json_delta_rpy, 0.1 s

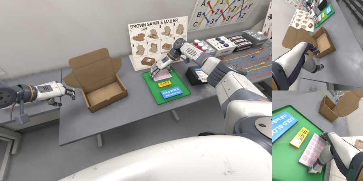R 589 -363 15, 0 0 -100, -2 100 0, 96, tips 17 -24 117, 21 116 119, 4 114 121, -12 114 118, -28 106 101. L 479 202 147, 18 1 -98, -35 94 -6, 45, tips 15 -17 125, 24 -77 125, 6 -77 125, -10 -40 66, -22 -39 60. Base. Head -19 55. Camera 118 -23 613, 55 -18 -82, -32 -95 0

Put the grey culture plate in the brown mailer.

{"right": {"position": {"x": -0.4, "y": 2.2, "z": 11.3}, "rotation": {"roll": -0.1, "pitch": 0.3, "yaw": 0.5}}, "left": {"grip": 0.48}}
